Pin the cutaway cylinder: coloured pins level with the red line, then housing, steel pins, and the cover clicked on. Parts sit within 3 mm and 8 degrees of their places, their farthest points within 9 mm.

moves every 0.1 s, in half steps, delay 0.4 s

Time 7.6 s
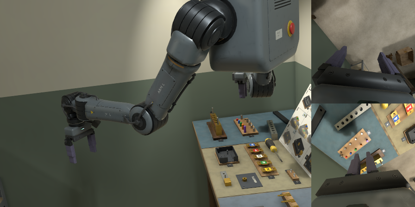C517 R593648712500600500454500411021e594608624 L415649584500600500442500419094e486595528

R500540500e500540500 L500540500e500540500
R500540500e500540500 L500540500e500540500
R500538500e500540500 L500538500e500540500
R500538500e500540500 L500538500e500540500
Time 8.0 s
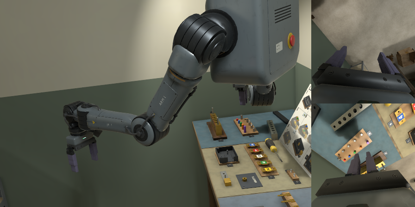C517 R593657712500600500454500411021e594617624 L415658584500600500442500419094e486604528

R500538500e500540500 L500538500e500540500
R500534500e498540500 L500534500e500540500
R500526500e496538502 L500526500e500538500
R498518500e498526502 L500518500e500526500
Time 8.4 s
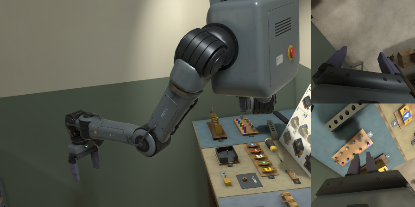C517 R593666712500600500454500411021e594626624 L415667584500600500442500419094e486613528

Le500510500
hold
hold
R502504500
